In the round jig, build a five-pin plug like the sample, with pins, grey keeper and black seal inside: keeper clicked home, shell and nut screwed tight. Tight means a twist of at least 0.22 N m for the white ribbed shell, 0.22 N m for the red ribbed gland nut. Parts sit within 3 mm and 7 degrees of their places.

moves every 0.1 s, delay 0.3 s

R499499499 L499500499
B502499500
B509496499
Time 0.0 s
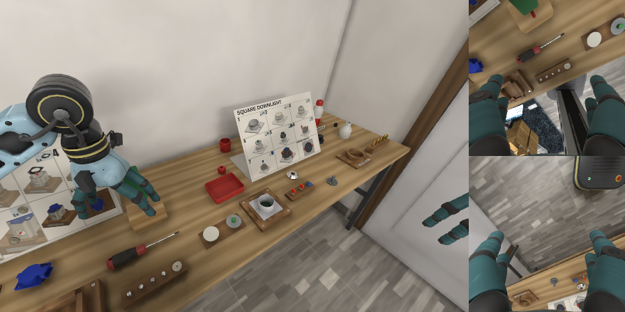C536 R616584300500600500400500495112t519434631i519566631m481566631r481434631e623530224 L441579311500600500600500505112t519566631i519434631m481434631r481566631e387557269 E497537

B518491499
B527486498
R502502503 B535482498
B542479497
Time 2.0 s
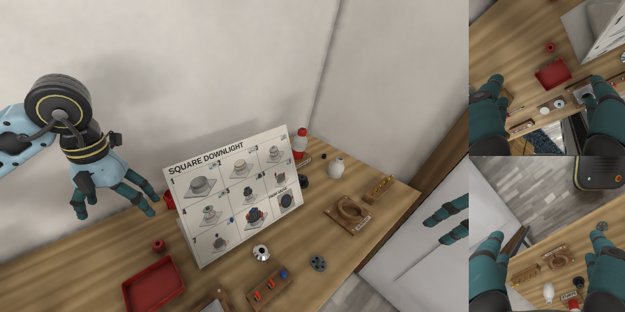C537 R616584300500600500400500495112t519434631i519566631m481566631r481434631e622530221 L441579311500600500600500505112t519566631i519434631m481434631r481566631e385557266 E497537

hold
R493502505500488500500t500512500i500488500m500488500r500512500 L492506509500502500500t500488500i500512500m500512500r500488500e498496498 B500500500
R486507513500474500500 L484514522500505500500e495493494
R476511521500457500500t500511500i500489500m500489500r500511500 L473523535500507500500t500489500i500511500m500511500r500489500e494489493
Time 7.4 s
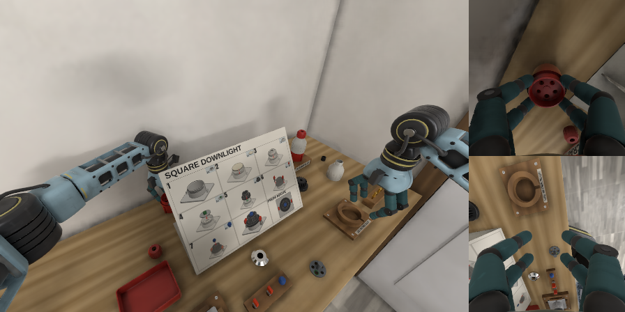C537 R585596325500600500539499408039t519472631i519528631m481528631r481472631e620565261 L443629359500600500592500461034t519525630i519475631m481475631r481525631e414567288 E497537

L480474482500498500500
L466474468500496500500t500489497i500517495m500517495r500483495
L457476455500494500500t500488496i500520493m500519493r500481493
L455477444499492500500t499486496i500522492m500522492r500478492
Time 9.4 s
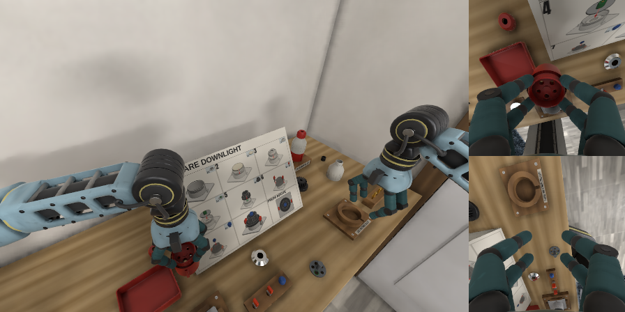C537 R585596326501600499539499408039t519472631i519528631m481528631r481472631e619565262 L476603299500600500596501529033t519524630i519475631m481475631r481524631e400560281 E497537

L509499500
Lt499488497i501520494m501519494r501481494
Lt499491497i501516495m501515495r501485495
L500500499501500500500
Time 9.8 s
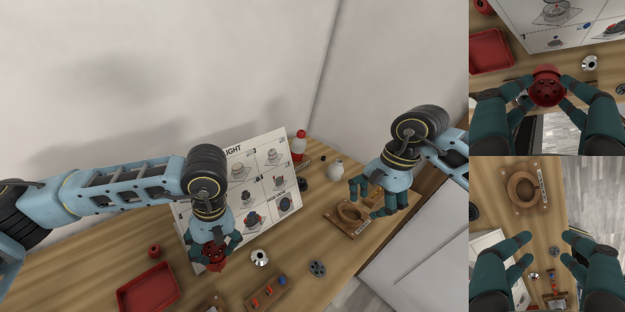C537 R585596326500600500539499408039t519472631i519528631m481528631r481472631e619565262 L489602301500600499592501540033t519524630i519475631m481475631r481524631e415560290 E497537

hold
Lt500490498
L499499499 E498502
E483514
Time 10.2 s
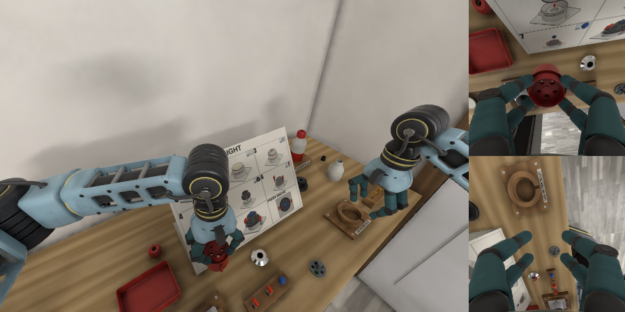C537 R585596326500600500539499408039t519472631i519528631m481528631r481472631e619565262 L490602301500600500592500540034t519525630i519475631m481475631r481524631e415560290 E497537

E459533
E439549
E438550
E457535
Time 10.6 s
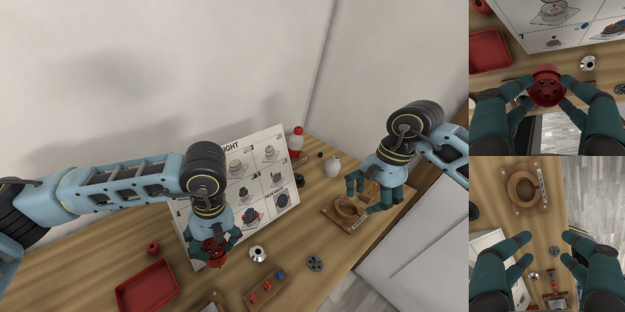C538 R582595329500600500542499409039t519472631i519528631m481528631r481472631e618564266 L488601301500600500590500543034t519525630i519475631m481476631r481524631e413559288 E495539

hold
hold
hold
hold
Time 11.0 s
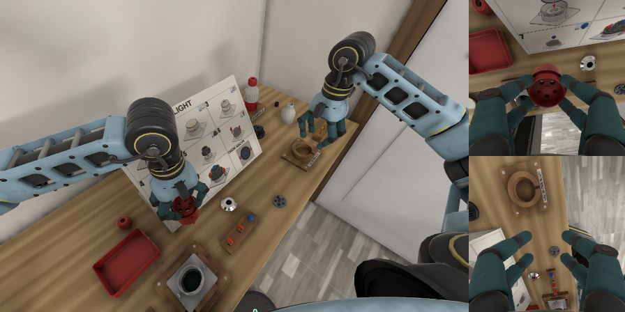C549 R556591347500600500562499421039t519472631i519528631m481528631r481472631e606560294 L471597299500600500578500562034t519525630i519475631m481476631r481524631e401555269 E482550

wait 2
B501499500
B501494501
B503486503
B505477505
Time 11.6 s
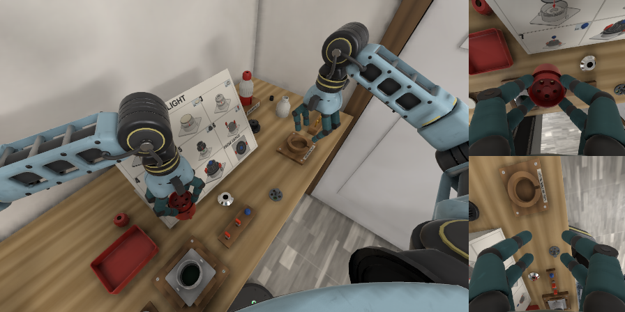C550 R554591348500600500563499422039t519472631i519528631m481528631r481472631e605560296 L470597298500600500577500563034t519525630i519475631m481476631r481524631e401554268 E481550

B507468506
B508459507
B510452509
B511446511
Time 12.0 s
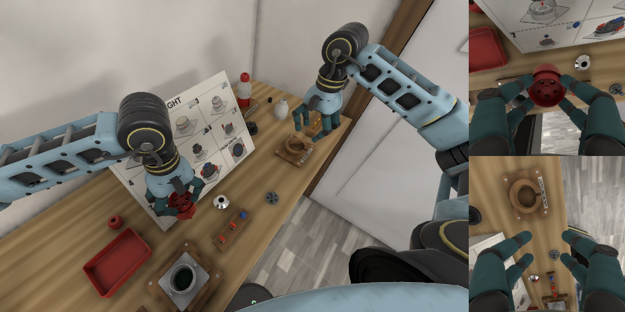C549 R555591349501600500563499422039t519472631i519528631m481528631r481472631e604560296 L470597299500600500577500563034t519525630i519475631m481476631r481524631e400555268 E481550

B512442511
B513439512
B514437512
Li501516495m501515496r501485496 B514437512
